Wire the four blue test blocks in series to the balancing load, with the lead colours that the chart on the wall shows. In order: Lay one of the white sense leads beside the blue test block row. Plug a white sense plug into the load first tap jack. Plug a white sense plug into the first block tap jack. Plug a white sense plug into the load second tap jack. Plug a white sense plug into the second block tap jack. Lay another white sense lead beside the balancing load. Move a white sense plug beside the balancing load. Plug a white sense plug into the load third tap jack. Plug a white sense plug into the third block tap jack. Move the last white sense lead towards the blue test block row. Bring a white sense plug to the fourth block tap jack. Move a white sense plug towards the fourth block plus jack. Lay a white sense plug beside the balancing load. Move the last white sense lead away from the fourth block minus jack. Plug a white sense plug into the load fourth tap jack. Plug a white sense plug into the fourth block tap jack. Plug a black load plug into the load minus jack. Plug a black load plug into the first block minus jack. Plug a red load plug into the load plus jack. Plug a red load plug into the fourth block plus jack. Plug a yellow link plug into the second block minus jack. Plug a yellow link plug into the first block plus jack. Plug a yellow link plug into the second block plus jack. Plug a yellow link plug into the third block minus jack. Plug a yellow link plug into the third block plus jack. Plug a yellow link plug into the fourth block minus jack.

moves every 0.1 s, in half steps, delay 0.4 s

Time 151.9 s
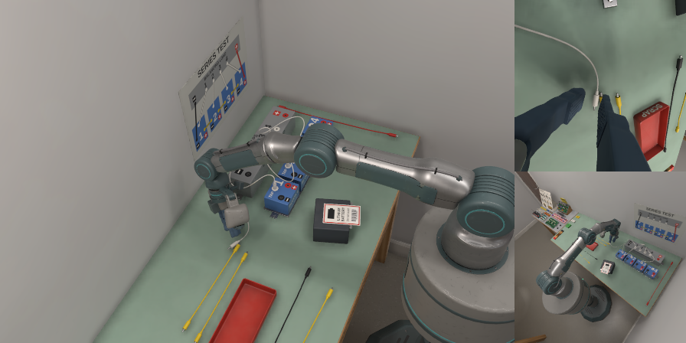C549 R458847494520593469551464422026e522742480

hold
R507510496500500500492
R510522494
R510524494
R504514499
R497506505
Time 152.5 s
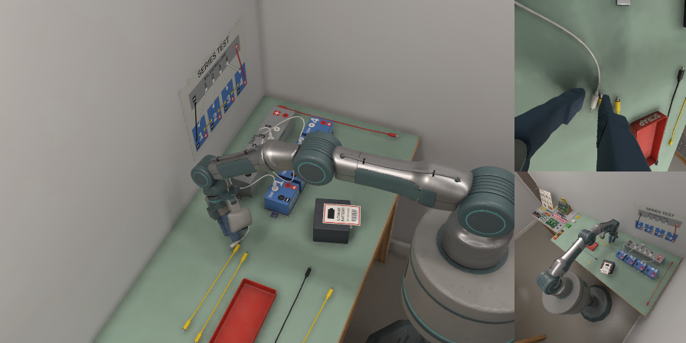C549 R458849493523593472559463428026e521746478

R493500513
R490500516
R490502516
R498506508
R504508499500500502496
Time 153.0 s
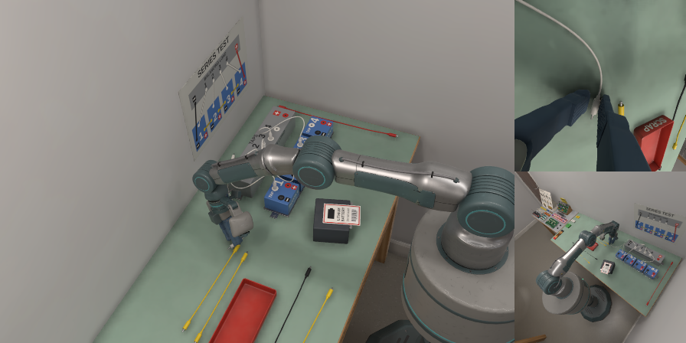C549 R458854492524593472559463429018e521751478

R510518494
R513528491500500500489
R513528491
R513528491
hold
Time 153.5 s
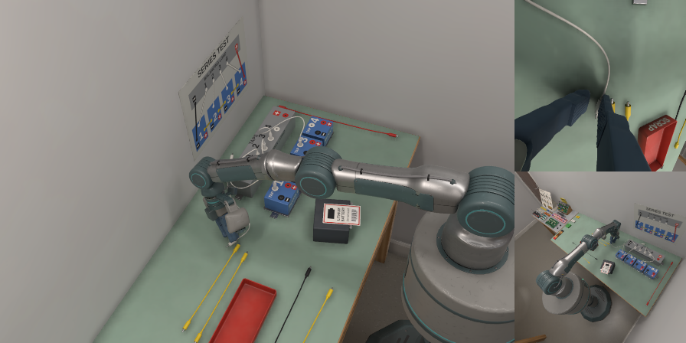C549 R455854495523593471560463429018e522760479

hold
hold
hold
hold
R513520491
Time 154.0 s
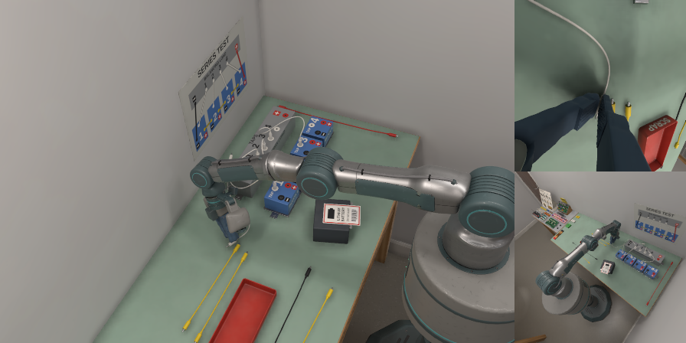C549 R455854495522593471560463429004e523762479

R513514491
R513508491
R513502491502500499514
R513490489
R515478487500500500522
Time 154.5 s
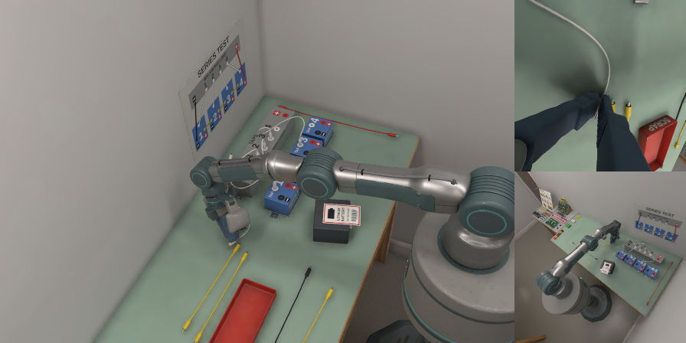C549 R455854495522593471560463429004e523761479

R513468491500500500500
R510466494
R507478496
hold
hold
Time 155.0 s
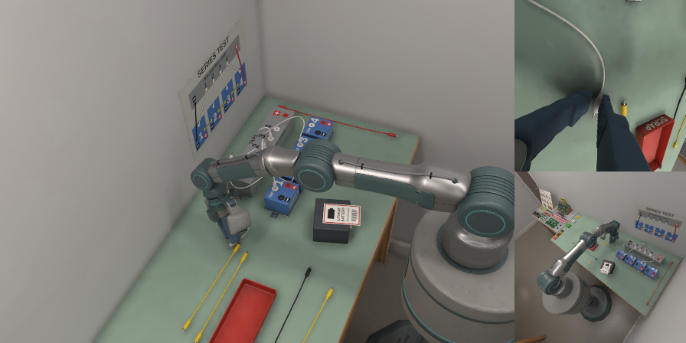C549 R457853493523593471559463429026e521752478

hold
hold
hold
hold
hold
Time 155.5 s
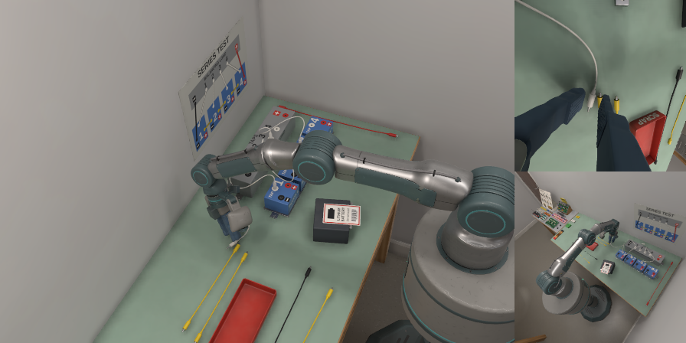C549 R458848492523593471559463428026e521746478

hold
hold
hold
hold
hold
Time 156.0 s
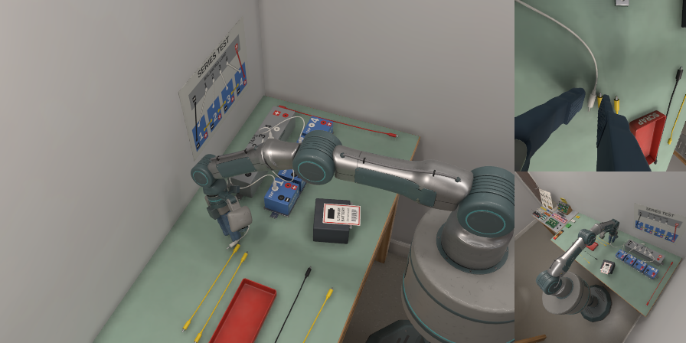C549 R458848493523593471559463428026e521746478

hold
hold
hold
hold
hold
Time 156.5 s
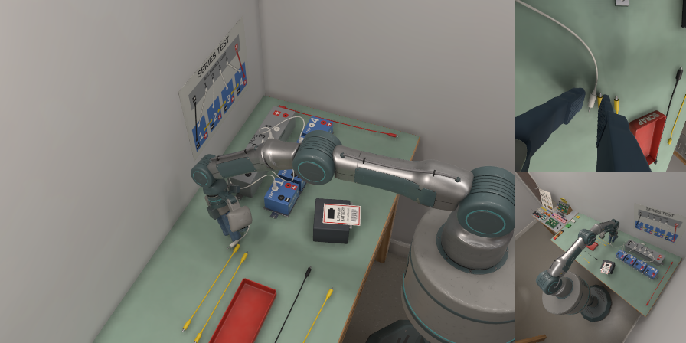C549 R458848493523593471559463428026e521746478

hold
hold
hold
hold
hold
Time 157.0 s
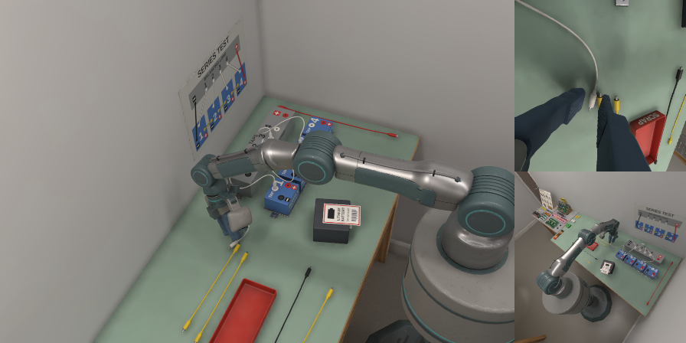C549 R458848493523593471559463428026e521746478

hold
hold
hold
hold
hold
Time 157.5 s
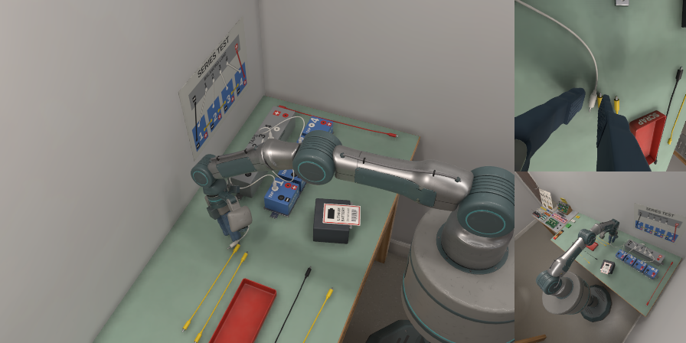C549 R458848493523593471559463428026e521746478

hold
R504512501500498500492
R504526501500496500500
R504528499500496500500
R502516500
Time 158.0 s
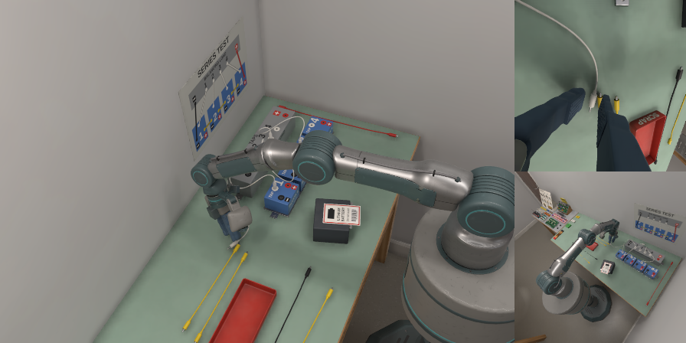C549 R458848493523593471559463428026e521746478

R496506507
R493500513
R496504509
R504508501500500500495
R510516494
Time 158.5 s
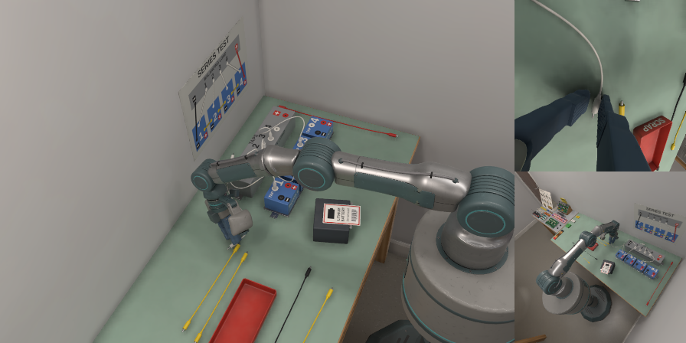C549 R457854493524593472561463430018e521752478

R513526491500500500489
R513528491
hold
hold
hold
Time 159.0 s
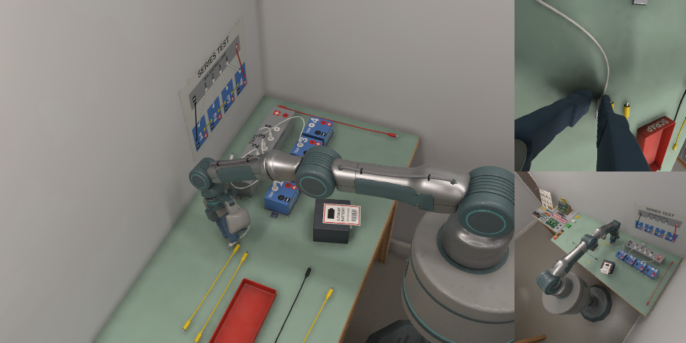C549 R456854495524593472561463430013e522760478

hold
hold
R513520491
R513512491
R512506493
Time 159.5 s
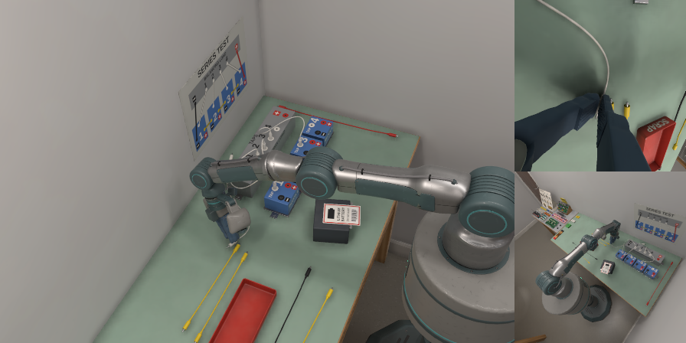C549 R456854495523593472561463430004e522761479

R510500494502500500514
R510490494
R510476494500500500522
R507466497
R506466499
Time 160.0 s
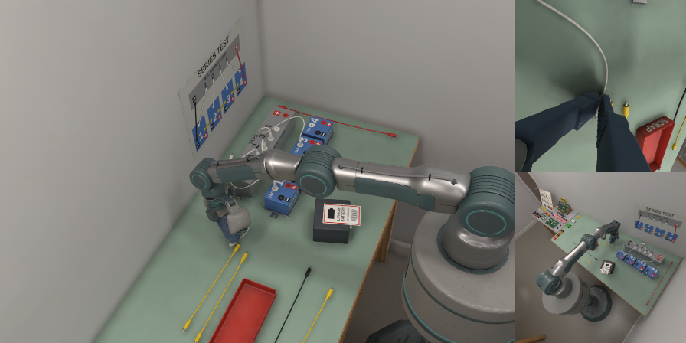C549 R456854494524593471561463430004e522758478

R504478499
R504490499
hold
hold
R507512497500498500492
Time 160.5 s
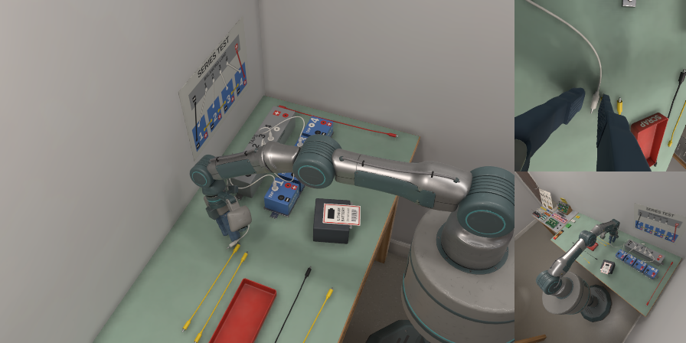C549 R457849493523593472561463430026e521749478

R509524496
R507528496
R504516499
R499508506
R493500511
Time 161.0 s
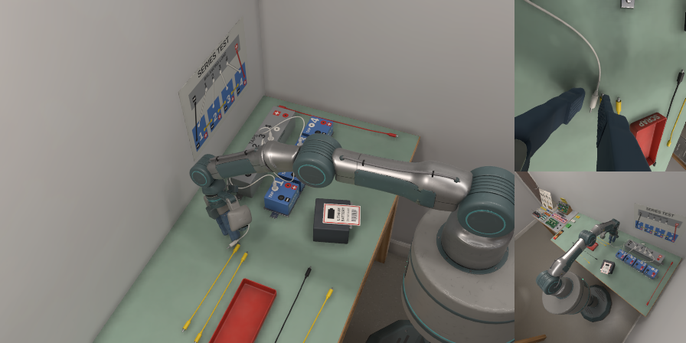C549 R457850493524593472562463430024e521749478

R498502508
R504506501502500500495
R509514496
R512522493
R512524493500500500494
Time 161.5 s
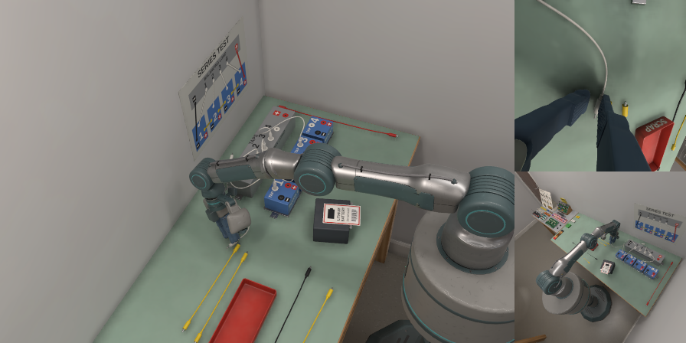C549 R456854494524593472562463430018e522757478

R512524493
hold
hold
hold
R514516493
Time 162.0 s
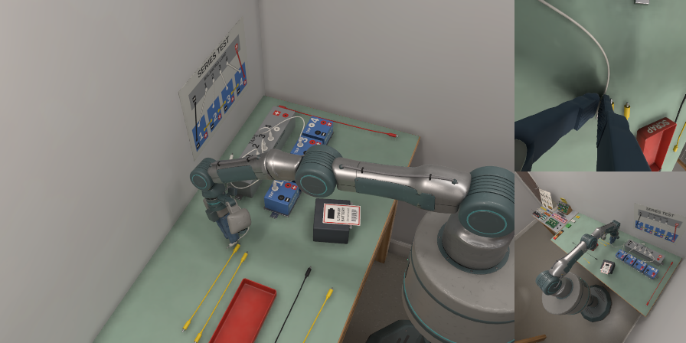C549 R456854495523593472562464430004e522759478

R514510493
R512504493500498498500
R510498494500498498514
R509488496
R507476497500500500521
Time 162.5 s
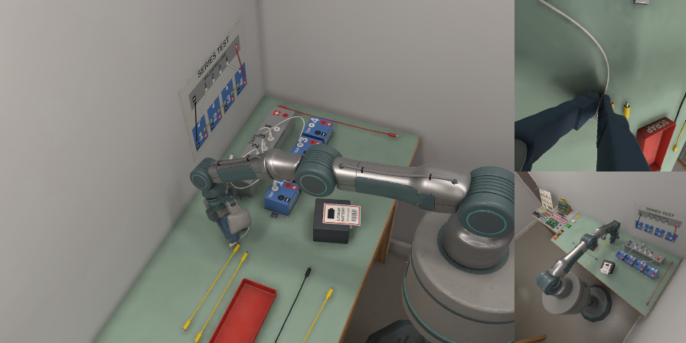C549 R456854494523593472562464430004e522758478

R506466499
R506466501
R504478499
hold
R504498499
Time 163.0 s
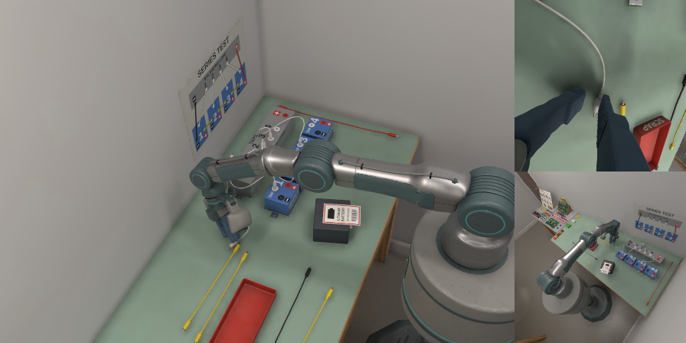C549 R456851494524593472562463431026e521753478

hold
hold
hold
R504496499
hold
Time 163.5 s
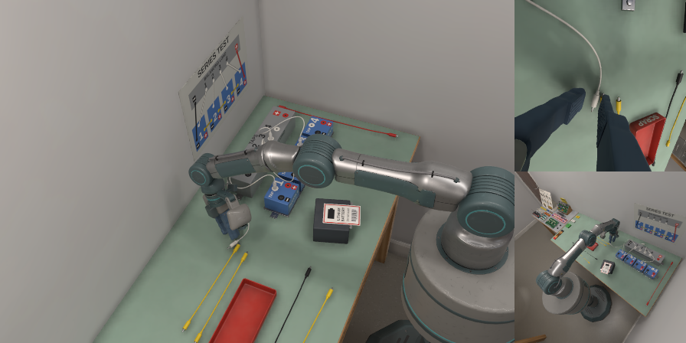C549 R457848494524593472562463431026e521749478

hold
hold
hold
hold
R510510494500500500492
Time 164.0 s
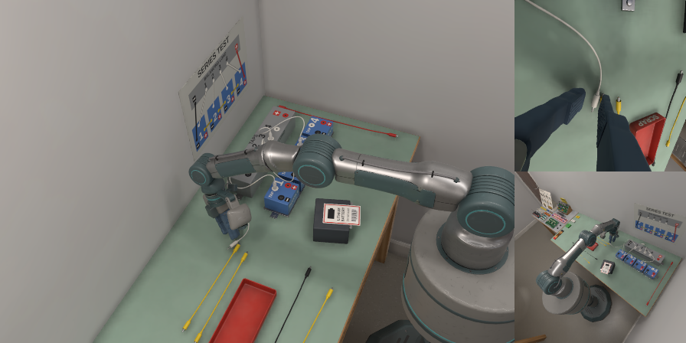C549 R457848494524593472562463431026e521749478

R514524491500498500500
R514526491
R507518497
R496506507
R490500514
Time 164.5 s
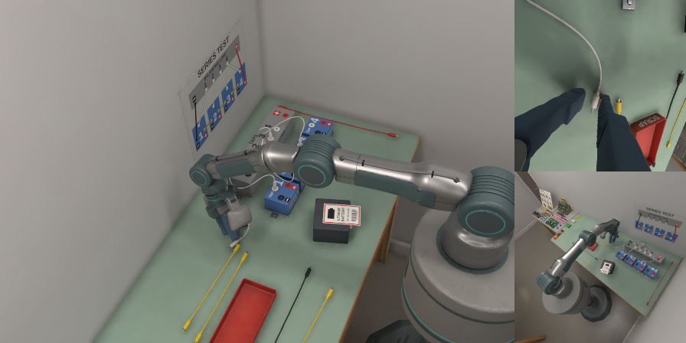C549 R457850493524593472562463431025e521749478

R493500511
R504506501502500500496
R509512496
R510518492
R510522492498500500491
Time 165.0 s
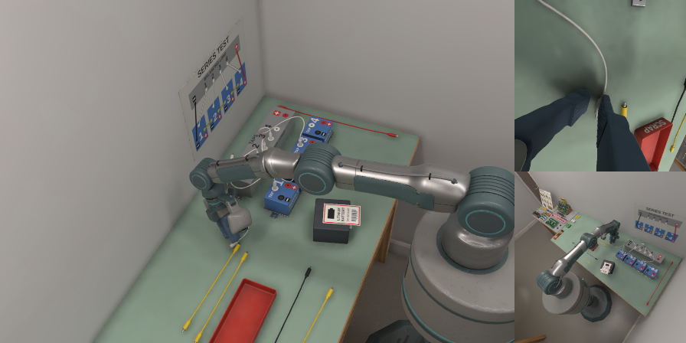C549 R456854495524593472563463431018e522756478

hold
hold
hold
hold
R512512493
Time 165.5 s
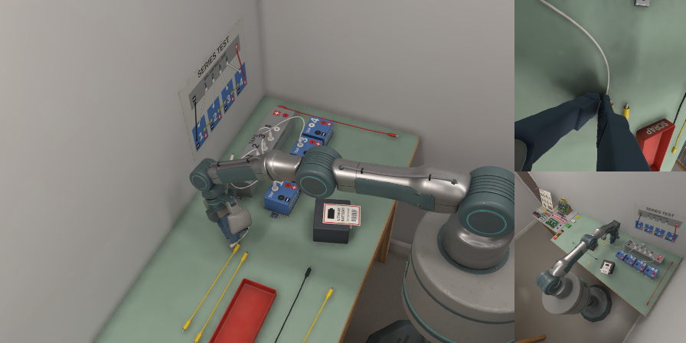C549 R456854495524593472563463431004e522759478

R512506493
R510500492
R510494494502500500514
R507484496
R507472497500500500522
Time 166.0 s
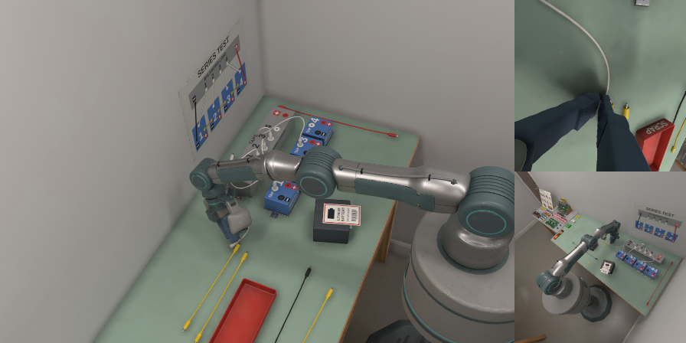C549 R456854495524593472563463431004e522760478

R507466497500500500500
R507470497
R504480499
R504490499
hold
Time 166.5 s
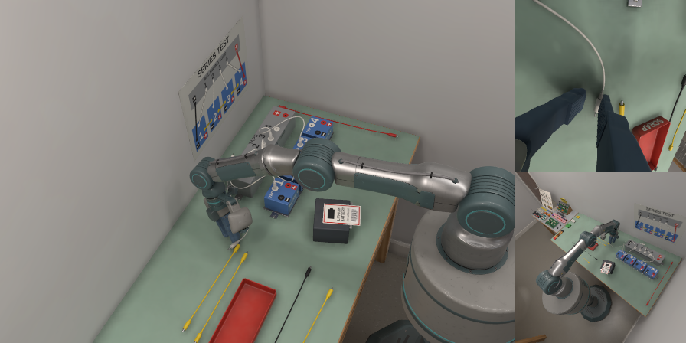C549 R457851494524593472563463431026e521752478

hold
R507512496500498500492
R513526491500496500500
R511528490
R505516497
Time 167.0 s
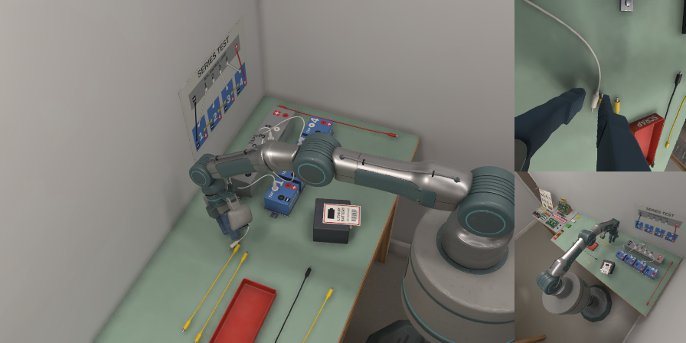C549 R457848494524593473562463431026e521747478

R499506504
R496500509
R493498511
R496498509
R499500506
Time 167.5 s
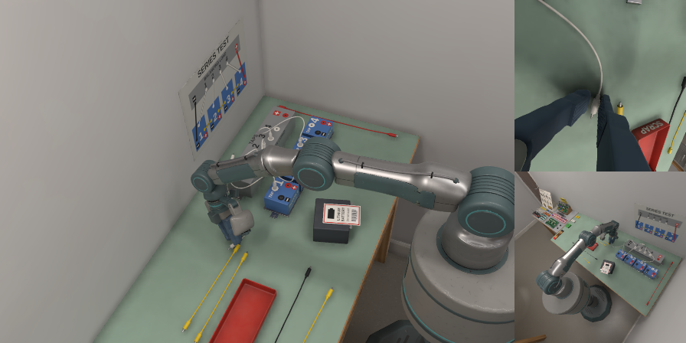C549 R458854492525593473564463432018e521751478

R504504499500500502496
R510514494
R512518493500500500500
R512520493500500498493
hold
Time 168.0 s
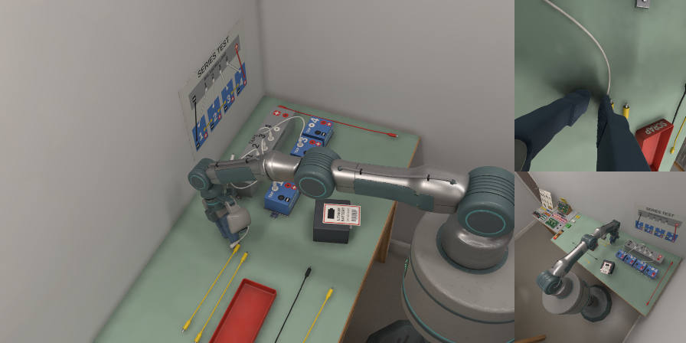C549 R456854495525593473564463432018e522760478

hold
hold
hold
hold
hold
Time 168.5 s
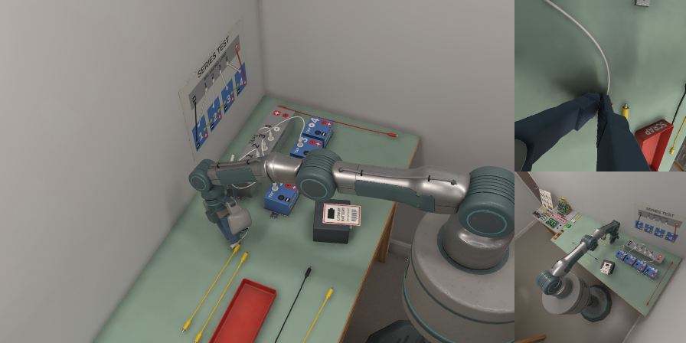C549 R456854494525593473564463432003e522762478

hold
hold
hold
R505504503501498502495
R505488512503496503500
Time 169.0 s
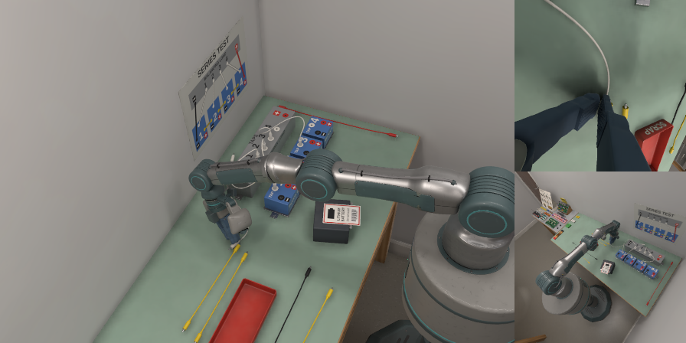C549 R456854494525593472564463432003e522762478

R506476520504486507500
R505466522505472514500
R509464523508460518500
R509466523509452521500
R510466527511446523500
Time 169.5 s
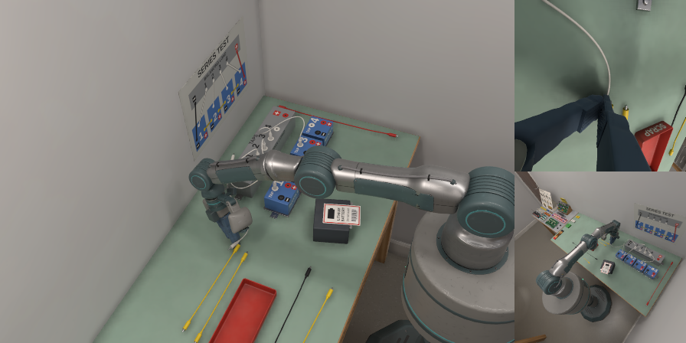C549 R456854496525593474565464434000e522759478

R511466531510442525500
R512466536510440525500
R514470536510440525500
R517486539509450521500
R517506539507464514500
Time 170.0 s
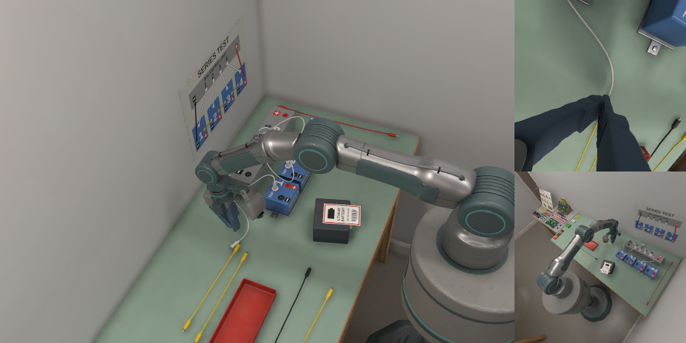C549 R458846502515598489592482464000e522735478

R514528528504480507500
R507536512
R504524501
hold
hold
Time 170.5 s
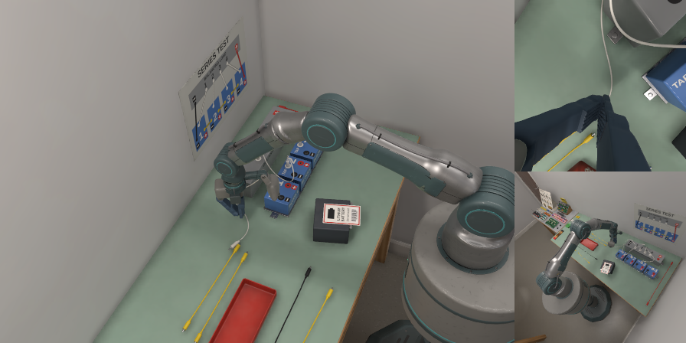C549 R461843512500600500600500506000e527718480

hold
hold
hold
R502500499
hold
R500498500
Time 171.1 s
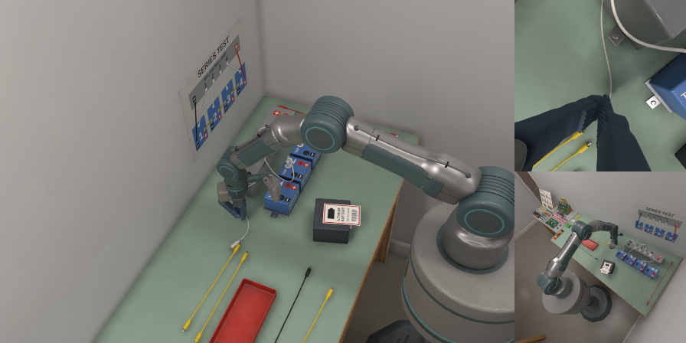C549 R461848513499600501600501507000e527721481

hold
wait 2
R504514499
R504532499
R502538499
R500528500
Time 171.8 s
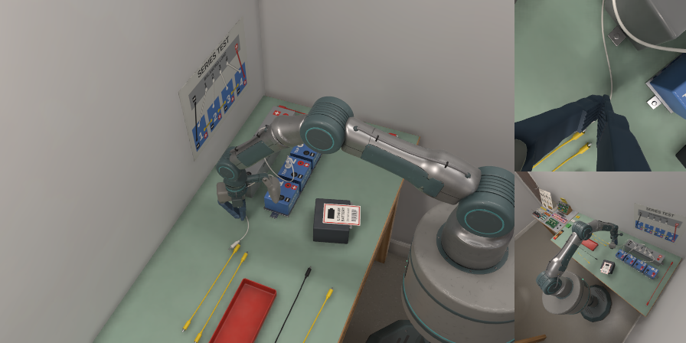C549 R461848513499600501600501507000e527721481

R502520499
R502514499
R502506500
hold
hold
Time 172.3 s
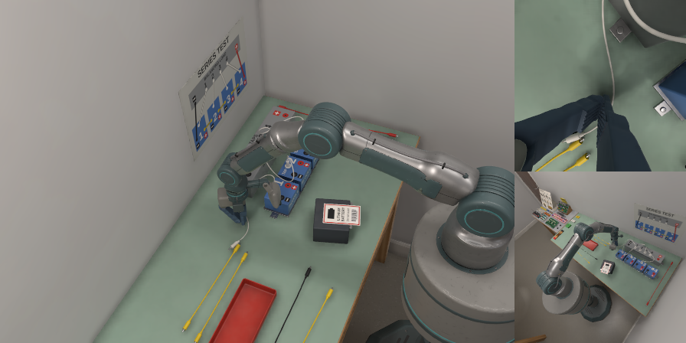C549 R461855513499600501600501507000e525726482

hold
R504500501
R512500501
R520500501
R529500501
R534500502
